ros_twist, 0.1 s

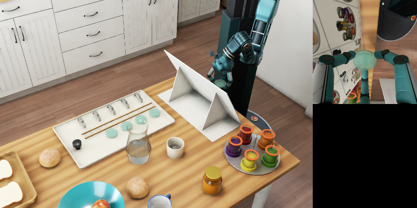R 246 -280 139, 0 0 -100, 18 98 0, 50, tips 0 -33 152, 29 17 152, -29 17 152. Base. Camera 1477 -923 1155, -74 19 -65, 25 97 0

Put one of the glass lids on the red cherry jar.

twist: {linear: {x: 0.208, y: 0.094, z: -0.027}, angular: {x: 0.01, y: -0.01, z: 0.21}}
gripper: {position: 0.036}
thumb: {thumb_x: 0.000, thumb_y: 0.000, thumb_z: 0.000}
index: {index_x: 0.000, index_y: 0.000, index_z: 0.000}
middle: {middle_x: 0.000, middle_y: 0.000, middle_z: 0.000}
cmd_vel: {linear: {x: 0.000, y: 0.000}, angular: {z: 0.00}}
